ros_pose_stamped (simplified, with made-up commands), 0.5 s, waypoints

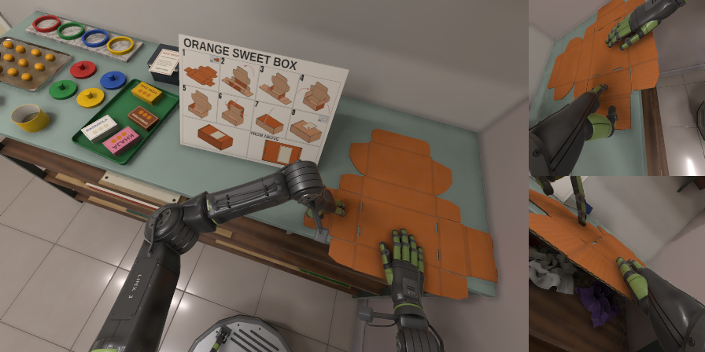R 554 -141 806, 42 9 -91, 88 20 42, 30, tips 56 104 74, 26 144 96, 4 154 101, -18 145 97, -40 124 85. L 537 110 876, -16 18 -97, -66 71 24, 58, tips 23 -76 100, 27 -144 97, 5 -154 101, -9 -38 59, -21 -38 55. Base. Camera 275 140 1510, 43 19 -89, 51 -86 6
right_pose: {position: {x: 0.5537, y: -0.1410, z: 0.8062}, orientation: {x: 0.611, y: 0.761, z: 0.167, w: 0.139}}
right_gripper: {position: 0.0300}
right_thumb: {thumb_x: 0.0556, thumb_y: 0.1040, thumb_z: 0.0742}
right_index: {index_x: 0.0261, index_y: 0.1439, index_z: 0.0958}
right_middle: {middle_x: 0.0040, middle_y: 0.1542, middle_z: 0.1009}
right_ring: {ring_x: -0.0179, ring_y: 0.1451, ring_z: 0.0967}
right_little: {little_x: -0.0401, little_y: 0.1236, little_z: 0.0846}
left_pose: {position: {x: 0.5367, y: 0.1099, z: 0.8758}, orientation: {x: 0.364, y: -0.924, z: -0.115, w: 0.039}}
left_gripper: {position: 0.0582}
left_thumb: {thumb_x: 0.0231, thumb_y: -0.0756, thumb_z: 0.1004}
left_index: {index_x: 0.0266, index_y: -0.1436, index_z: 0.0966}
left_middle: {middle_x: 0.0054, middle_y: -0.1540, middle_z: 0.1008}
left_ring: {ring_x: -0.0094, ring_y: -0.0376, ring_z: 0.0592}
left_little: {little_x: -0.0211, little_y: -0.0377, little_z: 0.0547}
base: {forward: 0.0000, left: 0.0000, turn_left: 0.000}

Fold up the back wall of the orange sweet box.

right_pose: {position: {x: 0.4943, y: -0.1457, z: 0.7951}, orientation: {x: 0.616, y: 0.763, z: 0.150, w: 0.125}}
right_gripper: {position: 0.0151}
right_thumb: {thumb_x: 0.0558, thumb_y: 0.1038, thumb_z: 0.0743}
right_index: {index_x: 0.0271, index_y: 0.1379, index_z: 0.1025}
right_middle: {middle_x: 0.0042, middle_y: 0.1452, middle_z: 0.1100}
right_ring: {ring_x: -0.0178, ring_y: 0.1389, ring_z: 0.1029}
right_little: {little_x: -0.0406, little_y: 0.1248, little_z: 0.0832}
left_pose: {position: {x: 0.4794, y: 0.1070, z: 0.8713}, orientation: {x: 0.360, y: -0.922, z: -0.129, w: 0.050}}
left_gripper: {position: 0.0434}
left_index: {index_x: 0.0267, index_y: -0.1435, index_z: 0.0969}
left_middle: {middle_x: 0.0054, middle_y: -0.1471, middle_z: 0.1090}
left_ring: {ring_x: -0.0096, ring_y: -0.0381, ring_z: 0.0592}
left_little: {little_x: -0.0208, little_y: -0.0377, little_z: 0.0551}
base: {forward: 0.0002, left: -0.0002, turn_left: 0.000}
